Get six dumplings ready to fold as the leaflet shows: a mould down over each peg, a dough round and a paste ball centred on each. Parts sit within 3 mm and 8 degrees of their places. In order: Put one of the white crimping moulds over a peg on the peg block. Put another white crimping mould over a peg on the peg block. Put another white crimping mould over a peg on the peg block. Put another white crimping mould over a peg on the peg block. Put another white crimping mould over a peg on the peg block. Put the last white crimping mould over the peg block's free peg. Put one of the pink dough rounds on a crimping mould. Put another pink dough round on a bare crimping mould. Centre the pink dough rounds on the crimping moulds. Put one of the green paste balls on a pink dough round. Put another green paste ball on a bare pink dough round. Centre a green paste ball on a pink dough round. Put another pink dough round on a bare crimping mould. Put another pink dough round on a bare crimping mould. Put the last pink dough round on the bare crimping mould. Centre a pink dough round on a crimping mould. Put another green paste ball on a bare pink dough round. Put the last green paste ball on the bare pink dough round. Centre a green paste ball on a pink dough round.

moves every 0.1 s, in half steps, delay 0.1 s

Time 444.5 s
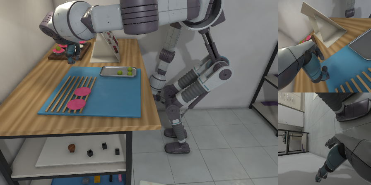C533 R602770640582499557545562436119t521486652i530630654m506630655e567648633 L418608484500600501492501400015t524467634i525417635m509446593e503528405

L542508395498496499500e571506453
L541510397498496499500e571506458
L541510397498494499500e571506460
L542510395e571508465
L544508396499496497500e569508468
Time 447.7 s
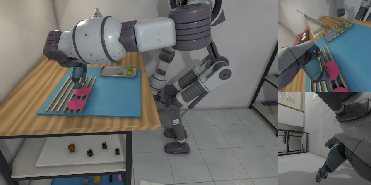C533 R602770640582499557545562436119t521486652i530630654m506630655e567648632 L439613435500600500499500400015t524467634i525417635m509446593e539532386

L497530498
L497532498
L498522499
L502516501
L502510501t500498500i500502500
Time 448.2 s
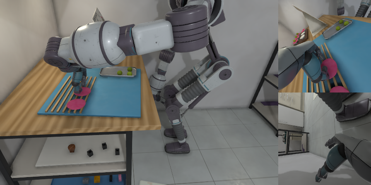C533 R602770640582499557545562436119t521486652i530630654m506630655e567648632 L438619435500600500499500400015t524467634i525417635m509446593e537533386

Lt500495500i501505500
L500506500
Li500505500
Li500505500
Li500505500
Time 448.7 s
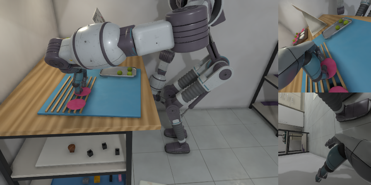C533 R602770640582500557545562436119t521486652i530630654m506630655e567648632 L438620435500600500499500400009t524463633i526421635m509446593e537533386

Lt500498500i500505500
Lt500497500i500505500
Lt500497500i500505500
Lt500496500i500505500
Lt500496501i500505501
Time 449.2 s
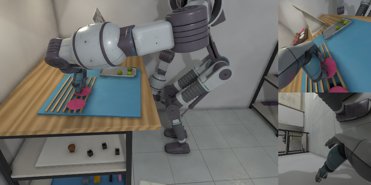C533 R602770640582500557544562436119t521486652i530630654m506630655e567648632 L438620435500600500499500400002t524460633i527430635m509446593e537533386

Lt500496501i500505500
Lt500496501i501505499
Lt500496500i501505498
Lt500496501
Lt500499500i500502499
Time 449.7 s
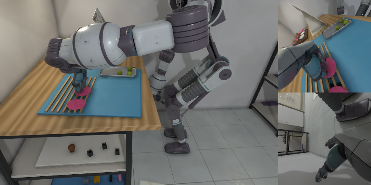C533 R602770640582500557545562436119t521486652i530630654m506630655e567648632 L438620434500600500499500400000t524456633i528436636m509446593e537533386

Lt501497499i501504498m500500497
Lt501496498i501505497m500501496
Lm500500496
L499500502m500500496
L500494500m500500496
L500486500m500500496
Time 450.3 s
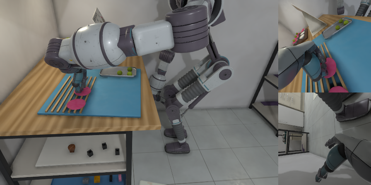C533 R602770640582499557545562436119t521486652i530630654m506630655e567648632 L438619435500600500499500400000t524456633i528436635m509446587e537533386

L500478496m500500496
L499464481m500500496
L500450472m500500496
L497430489m500499497e507480495
L490418522m500499498
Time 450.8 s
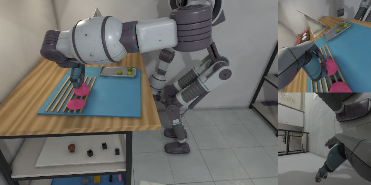C533 R602770640582499557545562436119t521486652i530630654m506630655e567648632 L438610431500600500499500400000t524456633i528436635m509446581e540532385

L468426579501500498500m500498498
L451450629501500498500
L434468667e402478543
L429478688e384474558
L426482697502500501500e373476572
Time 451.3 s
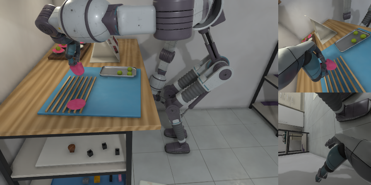C533 R602770640583499556544562436119t521486652i530630654m506630655e567648632 L426595460501600500499500400000t524456633i528436635m509444578e527527391

L428488698e372482586
L428492698503500502500e372484597
L427494696e380486609
L432498682e391492613
L440498664e406496612
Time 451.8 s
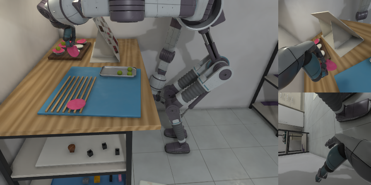C533 R602770640583500557544562436119t521486652i530630654m506630655e567648633 L407593511501600501499501400000t524456633i528436635m509444578e492522415

L450500635503500502500e429498595
L462504610e442502584
L478514598e458506568
L494524595502500504500e466508559
L501532591e472512553
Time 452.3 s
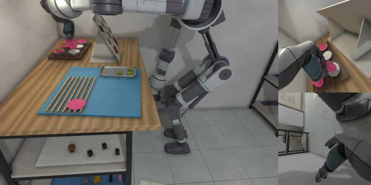C533 R602770640583499556544562436119t521486652i530630654m506630655e567648632 L396594544501600502499502400000t524456633i528436635m509444578e473521440

L501536582e476512551
Re501500503 L501526574
L501518570
L502524565
L501532558
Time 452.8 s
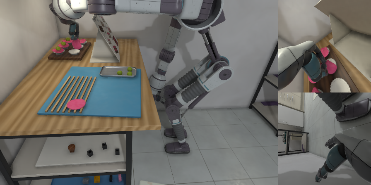C533 R602770640582500557544562436119t521486652i530630654m506630655e567648633 L397601565500600502498502400000t524456633i528436635m509444578e465524455

L501546542e486518536
L500550528
L499538513
L502526504
L500510500
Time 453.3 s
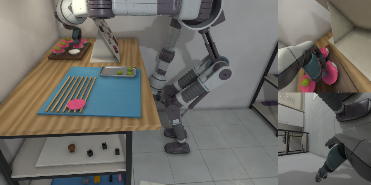C533 R602770640583499557544562436119t521486652i530630654m506630655e567648632 L397612574500600502498502400000t524456633i528436635m509444578e462529463

hold
L500500500
hold
hold
Lt500498499i500500498m500501503
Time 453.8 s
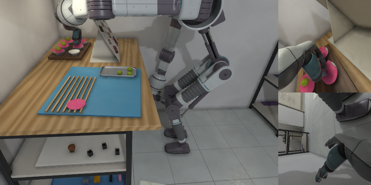C533 R602770640582499557545562436119t521486652i530630654m506630655e567648632 L397613574500600502498502400000t524456633i528436635m509444578e462530463

Lt500502500i499493499m500501507
Lt500505501i498488500m500503511
Li498489501m500501509
Li499494501m500499505
Lm500499504
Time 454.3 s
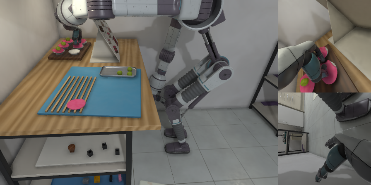C533 R602770640582499557545562436119t521486652i530630654m506630655e567648632 L397613574500600502498502400004t524459633i526424635m509446590e462530463

hold
Lt500501500
L500496507
L501492514
L501486519
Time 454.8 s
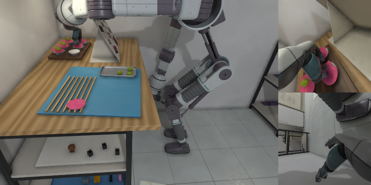C533 R602770640582499557545562436119t521486652i530630654m506630655e567648632 L397612575500600502498502400006t524461633i526423635m509446593e462530463

L501482519t500501500i500498500
L501478510t500505500i499495500
L501476494t500506500i499494500e503478495
Re502500504 L501478466
L504484437
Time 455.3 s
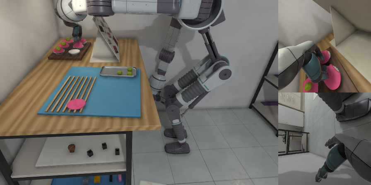C533 R602770640583499557545562436119t521486652i530630654m506630655e566648631 L397607576500600502498502400013t524466633i526418636m509446593e461527465

L506494409e526496427
L505492395e532494419
L506498386498500499500e535500419
L506502386e539506421
L507502388e541502424
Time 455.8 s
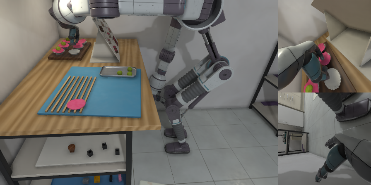C533 R602770640582499557545562436119t521486652i530630654m506630655e567648632 L399605550499600502499502400015t524467633i526417636m509446593e469525446

L507500388e540504431
L508502387e544506431
L509502385e544506435
L512500387e549504436
L515502389e548502440
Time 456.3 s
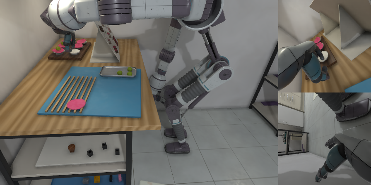C533 R602770640582499557545562436119t521486652i530630654m506630655e567648632 L401605520499600502499502400015t524467633i526417636m509446593e481527427

L517504390e553504440
L520504389e553508443
L523504388498498499500e554506446
L524504389e551502451
L528504391498500499500e555504453
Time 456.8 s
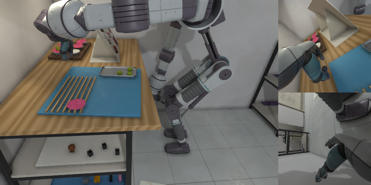C533 R602770640582499557545562436119t521486652i530630654m506630655e567648632 L407606491499600502499502400015t524467633i526417636m509446593e496528411

L530506392e553506456
L532506392e560504456
L536508394498500499500e558506459
L539508396e556506463
L540508394e560506463
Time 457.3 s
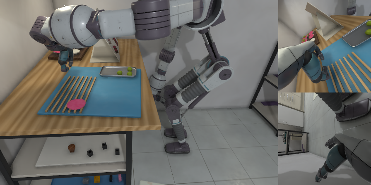C533 R602770640582499557545562436119t521486652i530630654m506630655e567648632 L416608462499600501499501400015t524467633i526417636m509446593e512530398

Re503500506 L542508395e558506467
L544508396e556504470
L544508396
L544510396
L544510399497500498500
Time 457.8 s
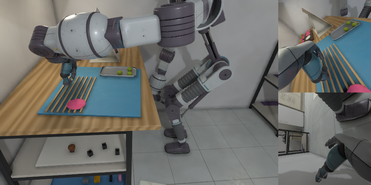C533 R602770640582499557545562436119t521486652i530630654m506630655e567648633 L427609437499600501499501400015t524467633i526417636m509446593e528531390

L542510402
L536508417
L527508437e526496492
L514506460
L508506479
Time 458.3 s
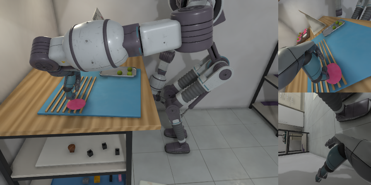C533 R602770640583499556544562436119t521486652i530630654m506630655e567648632 L438612412500600500499500400015t524467633i526417636m509446593e540533385

L505508491
L501504498
hold
hold
hold
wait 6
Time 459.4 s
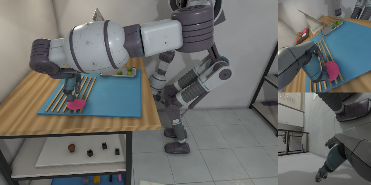C533 R602770640582499557545562436119t521486652i530630654m506630655e567648632 L438613411500600500499500400015t524467633i526417636m509446593e541533385

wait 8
L499516497
L498532496
L498534496
L498524499
L500514500
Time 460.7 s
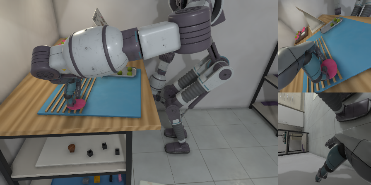C533 R602770640582499557545562436119t521486652i530630654m506630655e567648632 L438618410500600500499500400015t524467633i526417636m509446593e539534386

L500508500t500498500i500502500
Lt500495500i500505500
hold
Li500505500
L500506500i500505500
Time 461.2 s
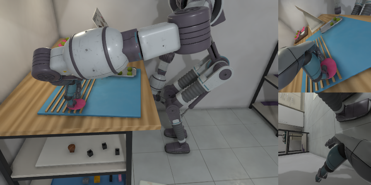C533 R602770640582500557545562436119t521486652i530630654m506630655e567648632 L438620410500600500499500400009t524463633i526422635m509446593e539534386

L500506500i501505500
Lt500498500i501504500
Lt500497501i500504501
Lt500496501i500504501
Lt500496501i500505501
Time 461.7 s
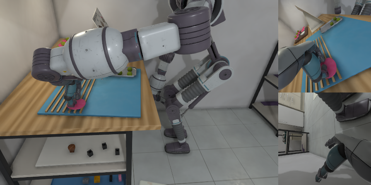C533 R602770640582500557544562436119t521486652i530630654m506630655e567648632 L438620410500600500499500400003t524461633i527429635m509446593e539534386

Lt500496500i501505500
Lt500496500i501505499
Lt500496500i501505499
Li501505499
Lt500496501
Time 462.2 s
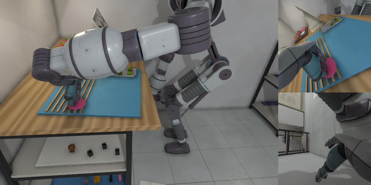C533 R602770640582500557545562436119t521486652i530630654m506630655e567648632 L438620410500600500499500400000t524456632i528435635m509446593e539534386

Lt500499500i500502499
Lt500496499i500504498m500500497
Li501505497m500501496
Lm500501496
L500502500m500500496
L500496500m500500496
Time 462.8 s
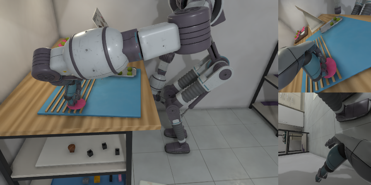C533 R602770640582500557544562436119t521486652i530630654m506630655e567648632 L438620410500600500499500400000t524456633i529436636m509446589e539534386

L501488498m500500496
L500476496t500495498m500500496
L501462482m500500496
L499450474500498500500m500500496
L495432488m500499497
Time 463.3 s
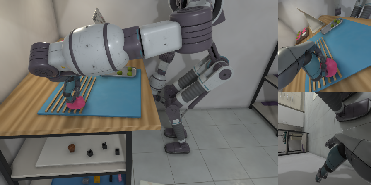C533 R602770640582499557545562436119t521486652i530630654m506630655e567648632 L438613407500600500499500400000t524455633i529436636m509446582e540534385

L491420520500496500500m500499498
L475428576500494500500m500498498e490480501
L461448628501492498500e466478511
L444466669501492498500e444484521
L438478688502492501500e426486529
